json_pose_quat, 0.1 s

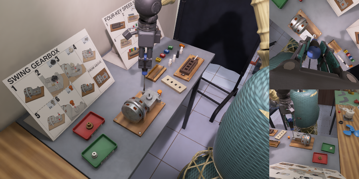R 543 81 246, 0 0 -100, 51 -86 0, 31. Camera 190 639 761, 41 -56 -72, -81 -59 0
{"arm": {"position": [0.543, 0.081, 0.246], "rotation": [0.000, -0.964, -0.266, -0.001], "gripper": 0.031}}

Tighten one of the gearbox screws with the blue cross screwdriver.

{"arm": {"position": [0.543, 0.081, 0.244], "rotation": [-0.001, -0.995, -0.099, 0.003], "gripper": 0.000}}
